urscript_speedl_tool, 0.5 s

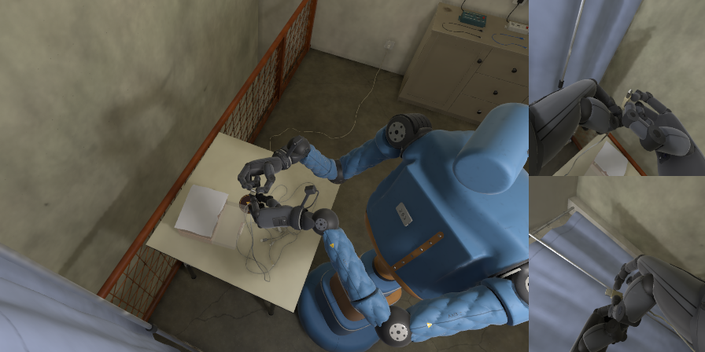R -10 816 450, -20 0 -98, -98 1 20, 3, tips 18 31 108, 25 56 109, 6 45 63, -14 43 56. L -5 858 453, -48 40 78, 85 0 52, 0, tips 17 -40 124, 24 -49 124, 6 -45 63, -14 -43 56. Camera 2377, 2 85 52, 100 -3 0

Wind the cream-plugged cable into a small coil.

speedl(in_tool([0.009, -0.001, 0.000, 0.00, 0.00, 0.00]), a=5) # right
rq_move(255) # right
set_thumb([-0.001, -0.004, 0.002]) # right
set_index([0.000, 0.002, 0.001]) # right
set_middle([0.000, 0.000, 0.000]) # right
set_ring([0.000, -0.002, 0.002]) # right
speedl(in_tool([0.000, 0.000, 0.000, 0.00, 0.00, 0.00]), a=5) # left
rq_move(255) # left
set_thumb([0.000, 0.000, 0.000]) # left
set_index([0.000, 0.000, 0.000]) # left
set_middle([0.000, 0.000, 0.000]) # left
set_ring([0.000, 0.000, 0.000]) # left
